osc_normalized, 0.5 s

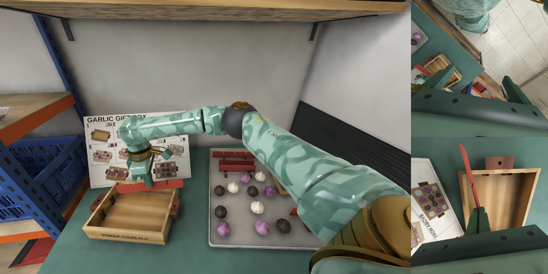R 576 -155 110, -1 -1 -100, -84 55 0, 2. L 311 155 417, 0 0 -100, 0 100 0, 110. Base. Head -40 32. Camera 160 -58 535, 65 -55 -53, -65 -76 0

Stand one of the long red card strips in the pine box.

[0.073, 0.226, -0.040, 0.005, 0.004, 0.014, 1.00, 0.000, 0.000, 0.000, 0.000, 0.000, 0.000, -1.00, 0.000, 0.000, 0.000, 0.000, 0.000]
